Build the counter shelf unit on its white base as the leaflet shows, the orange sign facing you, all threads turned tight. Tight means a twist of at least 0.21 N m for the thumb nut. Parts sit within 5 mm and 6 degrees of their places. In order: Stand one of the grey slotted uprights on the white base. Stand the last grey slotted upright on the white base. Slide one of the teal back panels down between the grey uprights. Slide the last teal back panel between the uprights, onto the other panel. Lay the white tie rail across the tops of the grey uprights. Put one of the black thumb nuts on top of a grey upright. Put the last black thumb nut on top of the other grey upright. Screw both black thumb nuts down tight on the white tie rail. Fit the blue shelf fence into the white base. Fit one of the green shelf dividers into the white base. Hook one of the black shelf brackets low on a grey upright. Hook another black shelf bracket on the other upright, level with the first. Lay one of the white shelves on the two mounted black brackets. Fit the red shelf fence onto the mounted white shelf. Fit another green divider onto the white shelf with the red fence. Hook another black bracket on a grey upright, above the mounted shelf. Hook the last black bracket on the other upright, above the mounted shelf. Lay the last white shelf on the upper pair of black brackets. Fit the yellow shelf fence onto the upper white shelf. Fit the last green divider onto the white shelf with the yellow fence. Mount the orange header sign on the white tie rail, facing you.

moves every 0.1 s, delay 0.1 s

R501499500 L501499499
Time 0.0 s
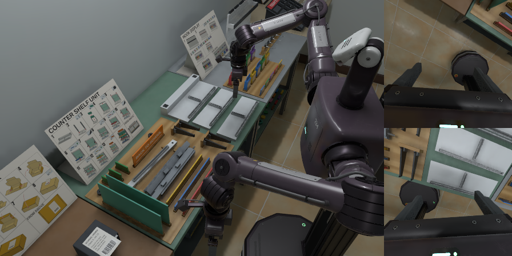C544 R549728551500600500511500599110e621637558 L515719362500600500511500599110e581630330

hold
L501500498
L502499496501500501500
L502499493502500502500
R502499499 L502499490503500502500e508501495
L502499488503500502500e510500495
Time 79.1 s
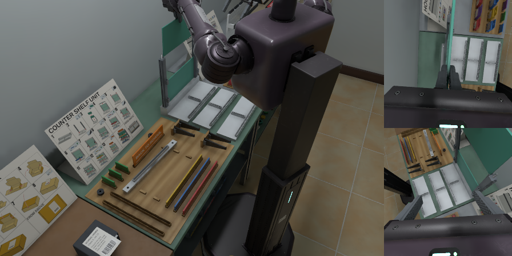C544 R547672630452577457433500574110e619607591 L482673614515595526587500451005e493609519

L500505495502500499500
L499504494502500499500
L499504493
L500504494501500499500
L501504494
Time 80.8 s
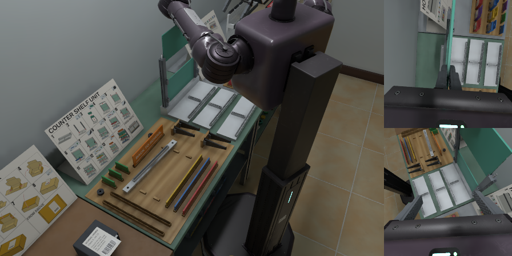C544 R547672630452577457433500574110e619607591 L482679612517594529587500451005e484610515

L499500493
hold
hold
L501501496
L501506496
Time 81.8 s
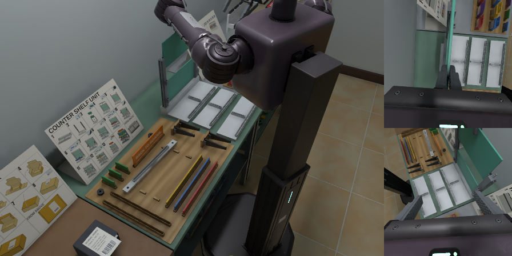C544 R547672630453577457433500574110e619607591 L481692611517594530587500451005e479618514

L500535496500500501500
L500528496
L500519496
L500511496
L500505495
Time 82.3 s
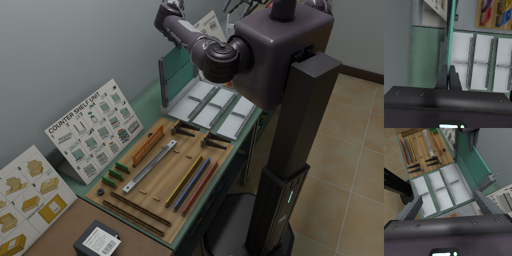C544 R547672630452577457433500574110e619607591 L481707611517594530587500451005e479625515

L500503495
L499503495
hold
hold
L500499497500500500500
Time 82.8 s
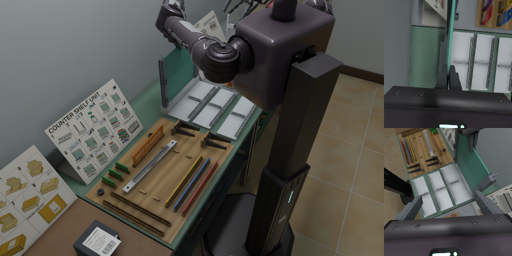C544 R547672629452577457433500574110e619607591 L481708612516594530587501451005e480626516

hold
hold
hold
L501498497
hold
hold
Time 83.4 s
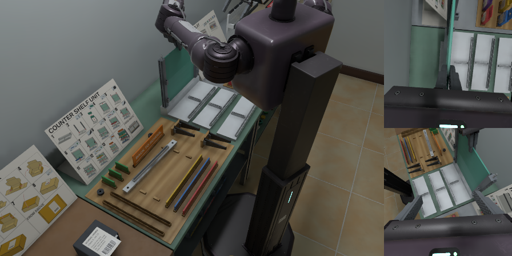C544 R547672630453577457433500574110e619607591 L481708612516594530587501451005e480626516

hold
hold
L500499497500500500517
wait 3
L500499496
hold
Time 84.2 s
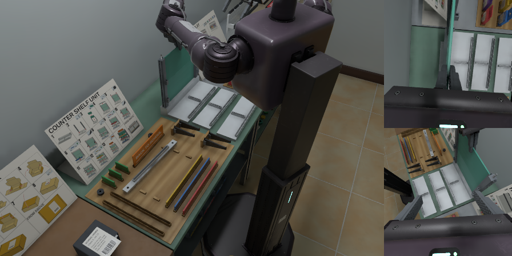C544 R547672630452577457433500574110e619607591 L481708612516594530587500450005e480626516

hold
hold
hold
hold
L500498496
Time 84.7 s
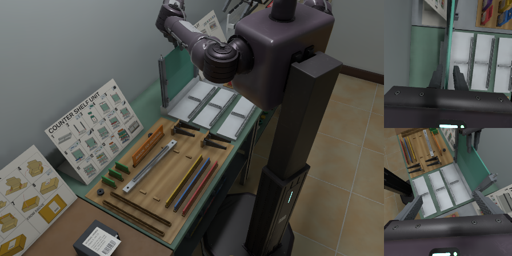C544 R547672630452577457433500574110e619607591 L481708612516594530587501451022e480626516

L500495495
L499488495500499500500
L500478496
L501474494
L501477490500501499500
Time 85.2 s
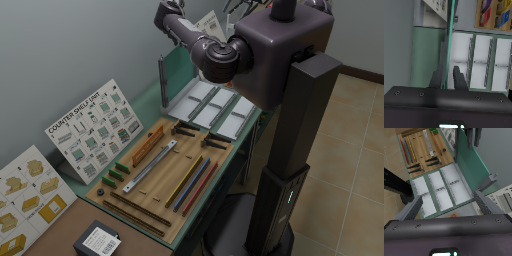C544 R547672630453577457433500574110e619607591 L481700611516594530587501451022e478621514

R500499497 L501483481499501498500
L503488469498502498500
L503494457498503497500
L502501446498504495500
L500509439497504495500e466502459
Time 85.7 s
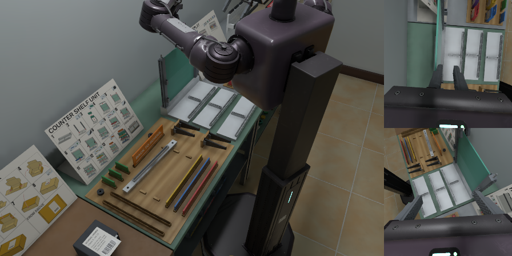C544 R547672630452576456433500574110e619607591 L483694596521594527585496448022e467617504

L499517437497504495500e470506458
L499523438498504495506e473512456
L496527440499503496500
L494530442499503497500
L492532444499503497500
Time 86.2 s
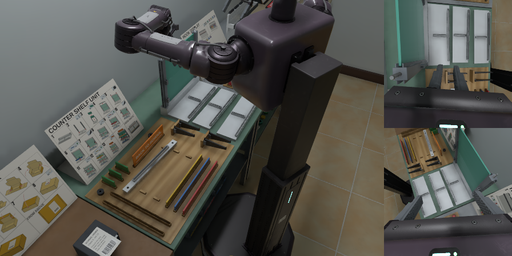C544 R547672629453577457433500574110e619607591 L481706563530593523581488443022e450621478

L490535446500502497500
L488536448501501498500
L486537450502501499500e497513460
L485538451502500500500e499512462
L484539452503500500500e501513464
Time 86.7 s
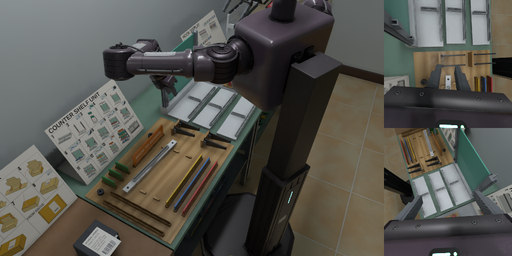C544 R547672629453577457433500574110e619607591 L475726535534591524579486440028e445630452

L483539454504499501500e504511465
L481539455504499502500
L480539455504499502500
L479538454504498502500
L478537454504498502500
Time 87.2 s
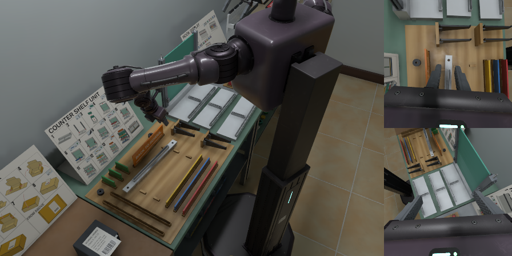C544 R547672629453577457433500574110e619607591 L464750507530590531581493441028e449637429

L478536455504498503500
L478534455504498503500
L480529458503498502500e506510489
L483524464
L488517473501499501500
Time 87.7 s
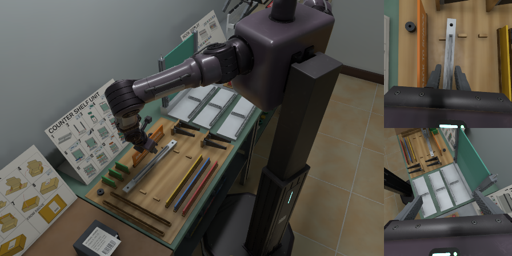C544 R547672629453577457433500574110e619607591 L453766486527589537582499443028e453640422

L493510484
L497505491
L500501497
hold
hold
hold
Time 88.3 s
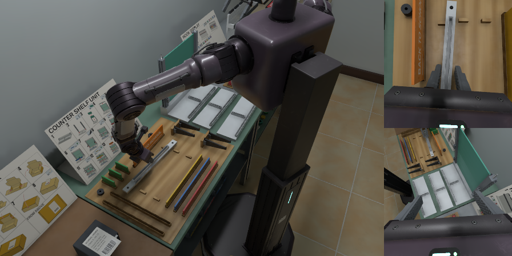C544 R547672629453577457433500574110e619607591 L450771479526589538583500444028e453642421

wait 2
L501500502
L502500503
L501499502
hold
L501499500
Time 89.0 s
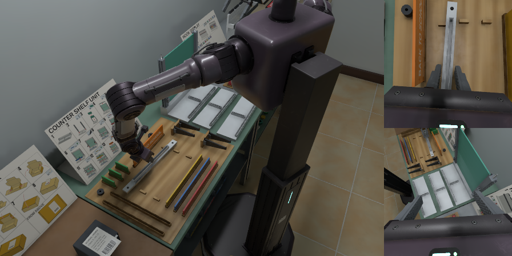C544 R547672629453577457433500574110e619607591 L450771480526589538583500444028e453642421

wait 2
L503503500500500501500
L504508501501500502500
L505512504
L506515505501499501500
L505515506
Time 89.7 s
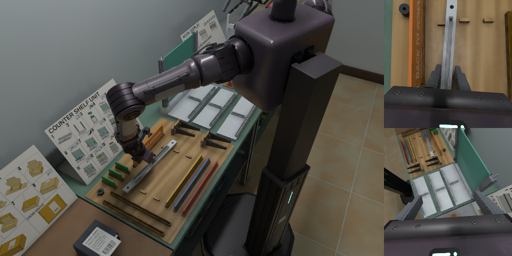C544 R547672629453577457433500574110e619607591 L452774481524589538583502444028e452644423

L504512505
L503508504500500501500
L503505501
hold
hold
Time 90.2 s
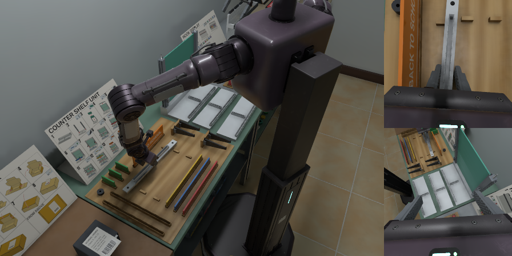C544 R547672629453577457433500574110e619607591 L453780484523589539583503444028e452648428

L501500500500500500472
hold
hold
hold
L501500499
hold
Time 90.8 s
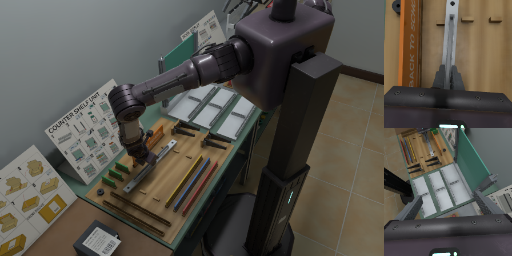C544 R547672629453577457433500574110e619607591 L453780484523589539583503445012e452648428

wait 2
L501495499
L501488499
L501479500
L503470500500501499500
L510462505498503496500
